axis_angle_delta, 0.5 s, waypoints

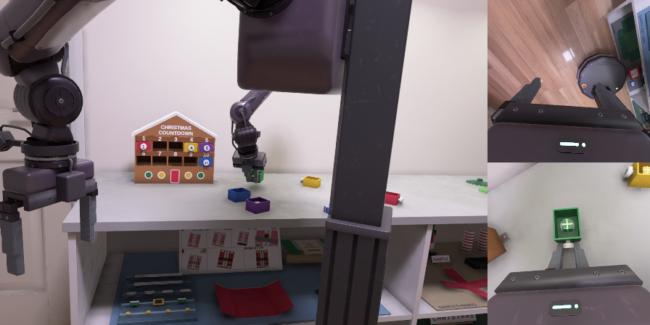R 308 -507 44, 5 -57 -82, -100 -9 0, 20. L 271 388 132, 0 0 -100, 0 -100 0, 110. Base. Camera -155 755 372, 36 -91 -20, -92 -38 6

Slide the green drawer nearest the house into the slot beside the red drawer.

right position: 7.4 6.0 4.7; rotation: -0.02 -0.04 1.00 8.5; gripper: 1.2
left position: 0.0 0.0 0.0
base: 0.0 0.0 0.0
